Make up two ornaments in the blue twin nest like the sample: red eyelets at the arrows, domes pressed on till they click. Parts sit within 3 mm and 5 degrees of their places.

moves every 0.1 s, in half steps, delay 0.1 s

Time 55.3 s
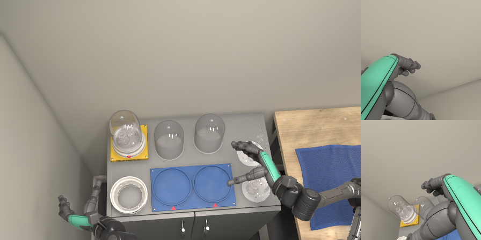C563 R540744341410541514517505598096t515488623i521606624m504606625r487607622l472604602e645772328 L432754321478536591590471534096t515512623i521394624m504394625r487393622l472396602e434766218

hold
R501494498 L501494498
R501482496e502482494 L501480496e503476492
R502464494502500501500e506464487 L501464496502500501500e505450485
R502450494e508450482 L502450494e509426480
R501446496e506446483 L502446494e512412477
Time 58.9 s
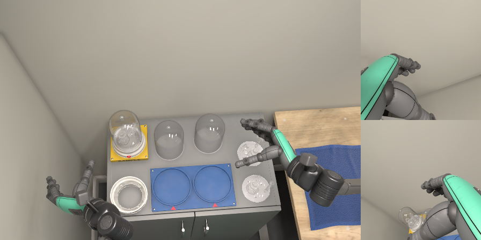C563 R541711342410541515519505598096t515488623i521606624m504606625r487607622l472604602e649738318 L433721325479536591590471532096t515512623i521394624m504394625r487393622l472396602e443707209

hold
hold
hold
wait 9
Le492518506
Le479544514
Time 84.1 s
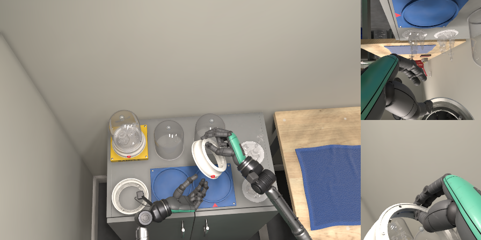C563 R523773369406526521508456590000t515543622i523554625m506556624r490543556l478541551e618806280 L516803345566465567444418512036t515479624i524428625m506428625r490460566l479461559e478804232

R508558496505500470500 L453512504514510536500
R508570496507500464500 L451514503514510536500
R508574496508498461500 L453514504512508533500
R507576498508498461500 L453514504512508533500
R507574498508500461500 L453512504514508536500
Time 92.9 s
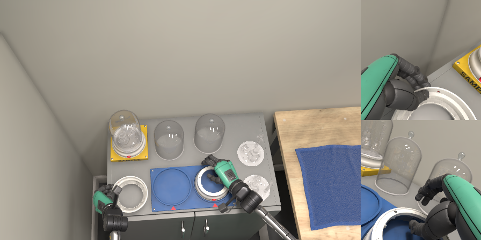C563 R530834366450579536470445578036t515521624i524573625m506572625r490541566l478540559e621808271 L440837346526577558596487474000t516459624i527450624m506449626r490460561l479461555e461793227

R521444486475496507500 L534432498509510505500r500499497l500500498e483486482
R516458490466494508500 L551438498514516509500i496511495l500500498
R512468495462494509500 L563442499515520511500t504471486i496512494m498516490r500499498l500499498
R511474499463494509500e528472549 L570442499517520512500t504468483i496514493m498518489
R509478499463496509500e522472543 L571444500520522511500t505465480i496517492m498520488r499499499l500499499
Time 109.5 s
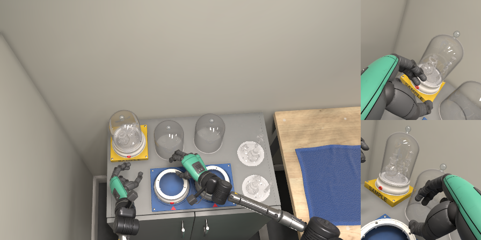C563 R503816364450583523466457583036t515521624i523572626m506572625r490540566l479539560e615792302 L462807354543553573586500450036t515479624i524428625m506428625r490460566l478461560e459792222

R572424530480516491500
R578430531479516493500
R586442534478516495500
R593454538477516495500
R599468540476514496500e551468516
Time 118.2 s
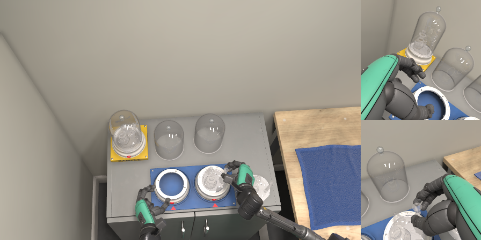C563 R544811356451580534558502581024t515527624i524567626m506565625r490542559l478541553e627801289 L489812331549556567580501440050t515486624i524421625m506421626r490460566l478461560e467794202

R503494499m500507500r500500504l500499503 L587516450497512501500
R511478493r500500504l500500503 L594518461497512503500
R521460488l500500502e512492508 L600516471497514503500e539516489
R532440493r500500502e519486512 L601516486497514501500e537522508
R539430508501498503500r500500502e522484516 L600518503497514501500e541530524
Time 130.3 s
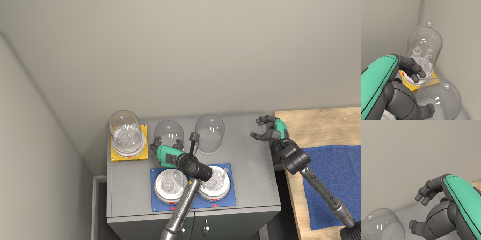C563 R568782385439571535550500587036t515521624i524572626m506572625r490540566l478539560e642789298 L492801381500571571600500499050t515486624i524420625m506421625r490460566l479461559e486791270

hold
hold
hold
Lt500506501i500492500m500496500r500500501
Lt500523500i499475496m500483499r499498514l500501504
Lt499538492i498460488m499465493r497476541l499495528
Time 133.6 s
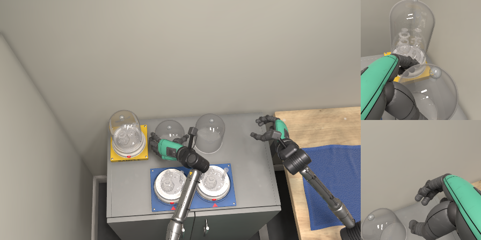C563 R568782385439571535550500587036t515521624i524572626m506572625r490540566l478539560e642789298 L491818392500571571600500500096t514522618i522393623m504395625r488398622l472397603e494787277

Lt501489503i499506502m500498500r500498500
Lt501478506i499513504m499500500r500496500
Li499515504m500506501r500502501
L500486500t499483504i499520506m500511502r500505501l500501500
L500462500t498482504i500523506m500513502l501502501
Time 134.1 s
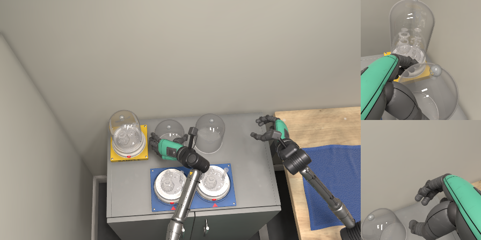C563 R568782385439571535550500587036t515521624i524572626m506572625r490540566l478539560e642789298 L492817392500571571600500500096t517517620i521391623m504393625r487396622l472399604e494787277

L499434496500502500500t497482504
L499412489500504500500t498480504i499519505m501509501l500501501e474488502
L500400481500510500500
L501394471500516500500e452488491
L499394464499520502500e447488487
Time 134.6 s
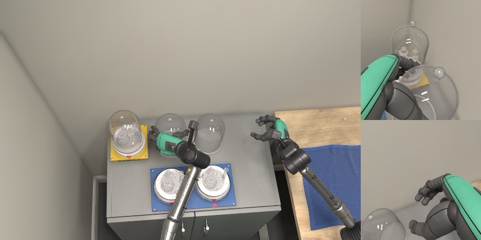C563 R568782385439571535550500587036t515521624i524572626m506572625r490540566l478539560e642789298 L492795389505571570600500493096t515520619i522394624m504396626r487399622l472400605e487785276

L499392464501522503500e453486489
L500398460500526500500e457488488
L499406456500528500500e459488485
L497430449500532500500e454498473
L497464442500536500500e451510455
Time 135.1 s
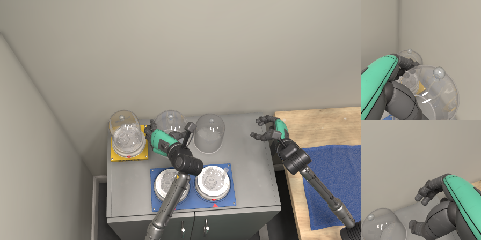C563 R568782385439571535550500587036t515521624i524572626m506572625r490540566l478539560e642789298 L492771378521571567595500470096t515520619i522394624m504396626r487399622l472400605e475782272

L497494436500538500500e450518440
L497502436500538500500e450516432
L499502437500538500500e452512432
L501498437500540500500
L500498441500538500500
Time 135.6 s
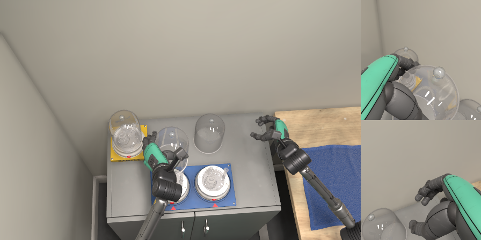C563 R568782385439571535550500587036t515521624i524572626m506572625r490540566l478539560e642789298 L493770361543571556580500439096t515520619i522394624m504396626r487399622l472400605e462786256

L499496445500534500500
L499496456500528500500
L501496471500520500500
L501498484500510500500i497517504m502507500r501502500
hold
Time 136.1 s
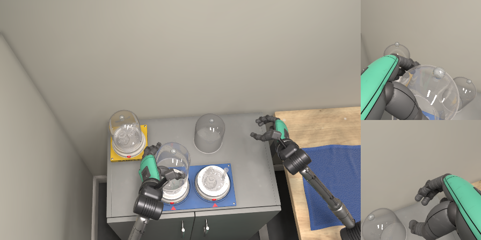C563 R568782385439571535550500587036t515521624i524572626m506572625r490540566l478539560e642789298 L493769351554571546565500424096t515520619i522394624m504396626r487399622l472400605e456785245

hold
L500498500500500500500
hold
L497504503503500497500t499480505r500503501
L491516510509500492500
L488538511509500492500
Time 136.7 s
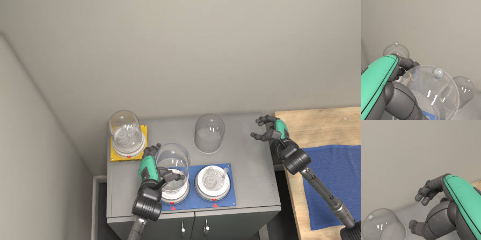C563 R568782385439571535550500587036t515521624i524572626m506572625r490540566l478539560e642789298 L492771352556568547564501423096t515520619i521394624m504396625r487400622l472400605e457786243

L491564508506500496500
L497586503503500497500r501501500e511524453
L500596500e513522454
L500592500
L500584500
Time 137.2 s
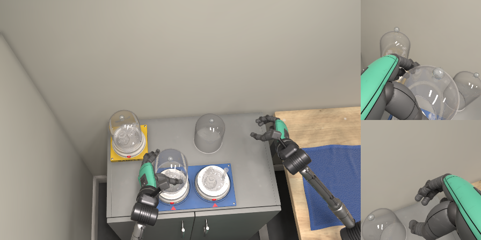C563 R568782385439571535550500587036t515521624i524572626m506572625r490540566l478539560e642789298 L491790353558566549564501423096t515520619i521394624m504396625r488400622l472400605e459791235

L500568500
L500550500
L500528500
L500512500
L500502500
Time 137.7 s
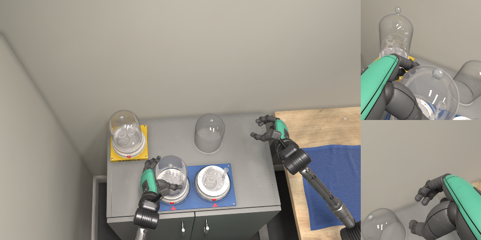C563 R568782385439571535550500587036t515521624i524572626m506572625r490540566l478539560e642789298 L491804353557566549564501423096t515520619i521394624m504396625r488400622l472400605e463795229

Lt499480504
hold
L501500498
L502506494501500503500
L502510494
L501512496
L501510498
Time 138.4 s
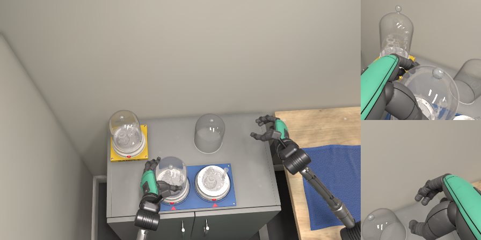C563 R568782385439571535550500587036t515521624i524572626m506572625r490540566l478539560e642789298 L492805352557566549564502423096t515520620i521394624m504396625r488399622l472400605e463795228

hold
L500500500
Lt499482504i499517504m500507501r500503500
hold
L500506500
L499518497
L499528496
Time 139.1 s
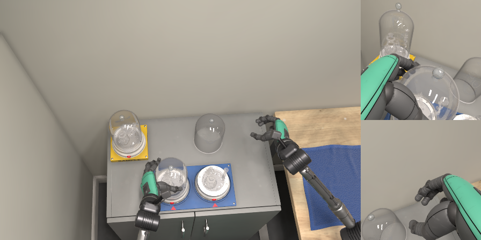C563 R568782385439571535550500587036t515521624i524572626m506572625r490540566l478539560e642789298 L492807352557566550564503423096t516520619i521394624m504396626r487400622l472400605e464796227

L499536496
L497540495t493482504r501503501
L496544494t496476505i497516504r500503500
L498542493
L504540493494498500500
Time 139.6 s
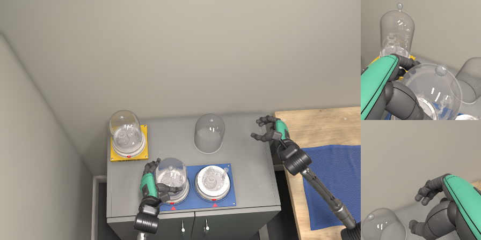C563 R568782385439571535550500587036t515521624i524572626m506572625r490540566l478539560e642789298 L491808351557565551564505423096t523520619i525394624m505397626r488402622l472400605e464796226

L508538496
L510538501i494518505r500501500
L506536508
L503536511
L496536511
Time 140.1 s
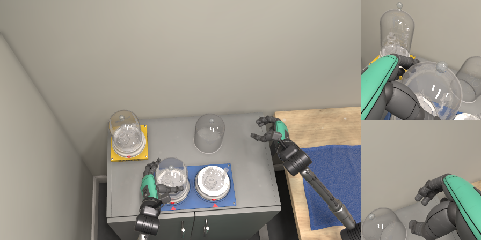C563 R568781384439571535550500587036t515521624i524572626m506572625r490540566l478539560e642789298 L492809351557565551564505423096t527517621i526390623m505394625r487400621l472400605e464796226

L492536506t490479503r500503501
L493536502
L496536501
L497536501
L497536501492498498500
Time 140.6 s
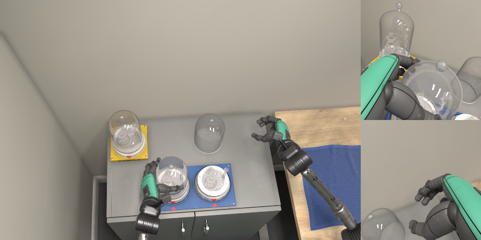C563 R568781384439571535550500587036t515521624i524572626m506572625r490540566l478539560e642789298 L492809351556565551564506423096t528515622i526389622m505393625r487399621l472400605e464796226

hold
hold
L497524503494498498500e499500502
L499510504
L499500504497498497500
L499488504501498496500
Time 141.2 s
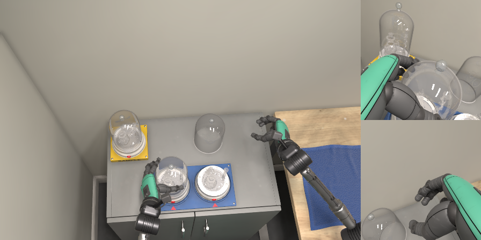C563 R568782385439571535550500587036t515521624i524572626m506572625r490540566l478539560e642789298 L492808351556565551564505423096t526515622i525389622m504392625r487399621l472400605e464796226

L501482503t493480502i497521506
L501476503504498499500
L502482501t496481502
hold
Lt498481502
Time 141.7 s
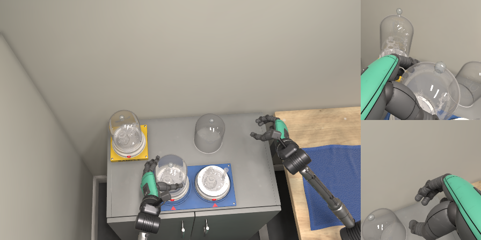C563 R568782385439571535550500587036t515521624i524572626m506572625r490540566l478539560e642789298 L492805352556563553565506424096t523514622i523388622m503392625r485398621l472400605e464796226

hold
hold
L500504494500502500500
L499510489
L499514491t498481502
L501514498
